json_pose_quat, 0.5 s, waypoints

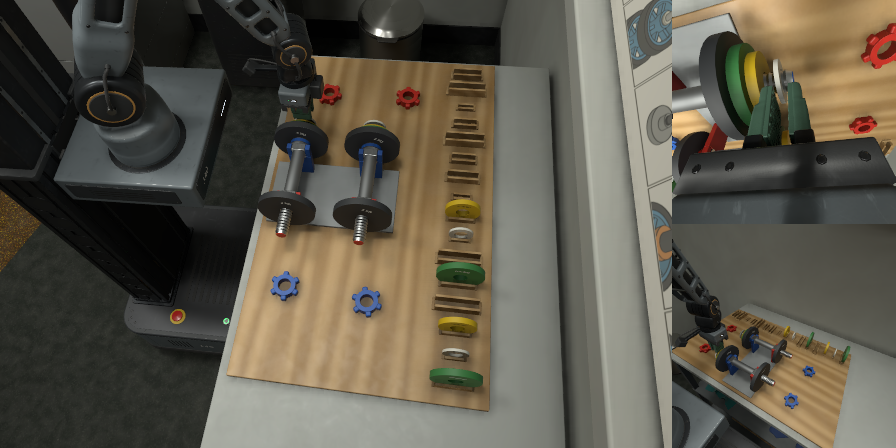R 359 113 136, -1 1 -100, 6 100 1, 12. Base. Camera 575 -585 1006, -12 45 -89, 99 12 -7
{"arm": {"position": [0.359, 0.113, 0.136], "rotation": [0.003, -0.030, -1.000, -0.004], "gripper": 0.012}, "base": [0.000, 0.000, 0.000]}

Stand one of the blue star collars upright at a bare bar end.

{"arm": {"position": [0.384, 0.114, 0.174], "rotation": [0.001, -0.038, -0.999, -0.003], "gripper": 0.052}}
